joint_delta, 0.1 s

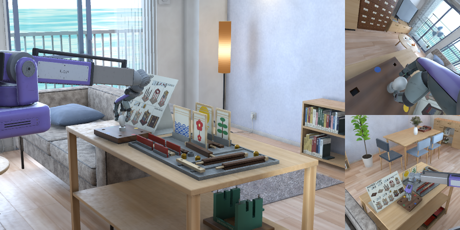R joints -17 80 245 37 -82 -96, 687 313 873, 0 0 -100, -30 95 0, 41, tips 15 19 122, 23 75 123, 6 76 123, -8 31 78, -19 32 70. Torso joints 696. Base. Camera -584 -1742 1399, 60 78 -21, 79 -61 -1

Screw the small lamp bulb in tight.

R500501500500499501492t500505500i500493500m500495500r500500500l500500500 B500500500
